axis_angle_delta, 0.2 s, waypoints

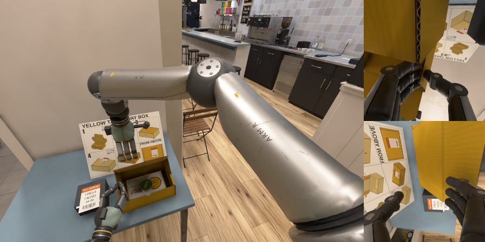R 652 7 282, 16 -1 -99, -99 4 -16, 78, tips 0 -49 145, 23 47 147, 0 47 147, -23 47 147. L 594 83 135, 93 -35 11, 35 94 3, 0, tips 0 6 141, 23 -9 145, 0 -9 145, -23 -9 145. Base. Camera 135 -30 733, 77 -29 -56, -35 -94 0

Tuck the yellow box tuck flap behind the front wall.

right position: -1.2 0.0 -0.4; gripper: 7.9; thumb: 0.0 0.0 0.0; index: 0.0 0.0 0.0; middle: 0.0 0.0 0.0; ring: 0.0 0.0 0.0
left position: 0.0 -0.1 0.0; rotation: 0.12 0.47 -0.88 0.1; thumb: 0.0 -1.1 -0.5; index: 0.0 0.9 -0.4; middle: 0.0 1.1 -0.5; ring: 0.0 1.1 -0.5
base: 0.0 0.0 0.0
